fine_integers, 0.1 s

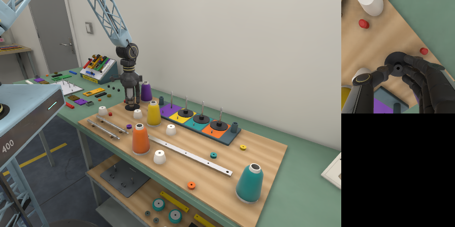R 353 566 44, 0 0 -100, -4 100 0, 23, tips 0 -24 176, 30 23 178, 0 22 178, -30 23 178. Base. Camera 531 -416 526, 3 87 -49, 100 -3 2
35328,56595,4434,-662,31397,15,2339,0,-2437,17623,3034,2308,17840,0,2232,17825,-3034,2269,17838,0,0,0

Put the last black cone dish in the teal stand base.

35414,56575,3805,-732,31426,69,1330,0,-1837,17623,3034,1708,17840,0,1732,17825,-3034,1669,17838,3,0,-3
